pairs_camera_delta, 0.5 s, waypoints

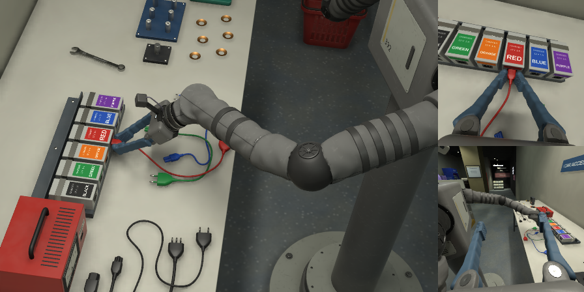R 218 -461 1772, -20 76 -62, -96 -28 -3, 124. L -240 -6 1781, -78 35 52, 11 -73 67, 17. Camera 1361, 6 -67 -74

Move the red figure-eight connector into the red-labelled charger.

R: position x=+1 y=+0 z=+0 | L: position x=+4 y=+0 z=+0 rotation rx=+0.0 ry=+0.0 rz=+0.1 grip=+27
